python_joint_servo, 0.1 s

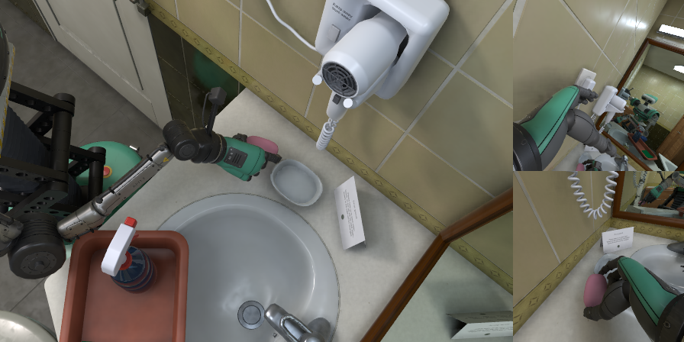R joints 24 18 -29 101 1 -66 82, 583 -93 70, 35 48 -80, 81 -58 0, 49, tips 15 3 125, 15 89 126, 6 44 63, -10 41 57, -22 41 51. L joints 4 101 26 138 56 -17 126, 418 103 520, 30 -92 -24, -92 -21 -33, 96, tips 15 12 123, 21 -106 124, 4 -106 125, -13 -107 122, -28 -104 102. Torso joints 316. Camera 495 -514 1005, 7 37 -93, 100 -7 5
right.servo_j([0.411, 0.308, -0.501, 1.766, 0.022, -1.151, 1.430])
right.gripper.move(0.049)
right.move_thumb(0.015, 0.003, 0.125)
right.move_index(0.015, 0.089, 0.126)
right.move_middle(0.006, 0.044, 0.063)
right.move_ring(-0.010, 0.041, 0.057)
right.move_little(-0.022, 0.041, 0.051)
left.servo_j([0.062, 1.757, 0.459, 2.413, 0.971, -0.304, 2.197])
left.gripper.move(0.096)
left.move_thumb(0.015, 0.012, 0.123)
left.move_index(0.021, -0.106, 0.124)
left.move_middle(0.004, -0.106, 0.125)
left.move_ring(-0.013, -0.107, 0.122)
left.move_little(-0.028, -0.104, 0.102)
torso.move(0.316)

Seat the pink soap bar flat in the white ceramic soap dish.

right.servo_j([0.491, 0.283, -0.473, 1.648, -0.033, -1.172, 1.505])
right.gripper.move(0.034)
right.move_thumb(0.015, 0.013, 0.125)
right.move_index(0.015, 0.078, 0.126)
right.move_little(-0.021, 0.041, 0.052)
